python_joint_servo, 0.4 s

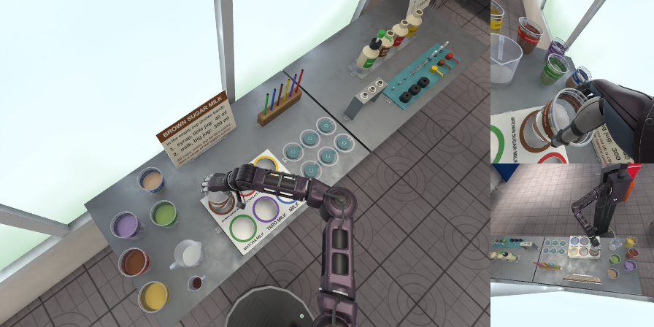R joints 76 71 -84 91 90 -46 -8, 530 -331 227, 0 0 -100, 90 44 0, 81, tips 13 -4 105, 18 97 99, 1 90 103, -14 87 100, -24 95 81. Torso joints 739. Base. Camera 308 -147 1186, 20 -32 -93, -82 -58 2
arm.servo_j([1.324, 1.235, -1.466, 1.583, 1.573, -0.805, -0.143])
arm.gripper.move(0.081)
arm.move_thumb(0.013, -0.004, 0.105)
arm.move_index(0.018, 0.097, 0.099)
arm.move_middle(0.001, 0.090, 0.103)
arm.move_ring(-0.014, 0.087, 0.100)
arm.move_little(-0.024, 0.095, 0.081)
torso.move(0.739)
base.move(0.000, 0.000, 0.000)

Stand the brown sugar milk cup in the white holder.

arm.servo_j([1.295, 1.242, -1.475, 1.603, 1.549, -0.769, -0.120])
arm.gripper.move(0.071)
arm.move_thumb(0.010, 0.013, 0.107)
arm.move_index(0.018, 0.098, 0.100)
arm.move_middle(0.003, 0.080, 0.104)
arm.move_ring(-0.013, 0.077, 0.102)
arm.move_little(-0.023, 0.095, 0.081)
